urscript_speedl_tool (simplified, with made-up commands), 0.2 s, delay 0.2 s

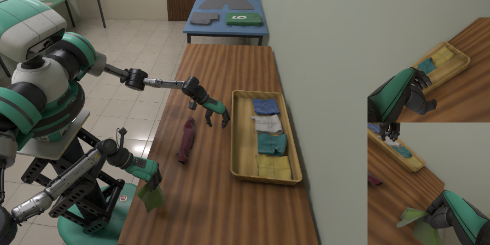R -135 739 526, 10 99 -1, 99 -10 -9, 0, tips 13 37 125, 17 51 126, 4 51 126, -13 47 121, -28 49 110. L 123 744 824, 7 100 -1, -99 7 14, 39, tips 15 -20 124, 21 -74 125, 4 -74 125, -12 -75 122, -28 -77 109. Base. Camera 1680, -2 66 75, 100 3 0

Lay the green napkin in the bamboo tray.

right: speedl(in_tool([-0.011, 0.075, -0.036, -0.01, 0.00, 0.05]), a=5)
right: rq_move(255)
right: set_thumb([0.000, 0.000, 0.000])
right: set_index([0.000, 0.000, 0.000])
right: set_middle([0.000, 0.000, 0.000])
right: set_ring([0.000, 0.000, 0.000])
right: set_little([0.000, 0.000, 0.000])
left: speedl(in_tool([0.000, 0.000, 0.000, 0.00, 0.00, 0.00]), a=5)
left: rq_move(151)
left: set_thumb([0.000, 0.000, 0.000])
left: set_index([0.000, 0.000, 0.000])
left: set_middle([0.000, 0.000, 0.000])
left: set_ring([0.000, 0.000, 0.000])
left: set_little([0.000, 0.000, 0.000])
set_base([0.000, 0.000, 0.00])
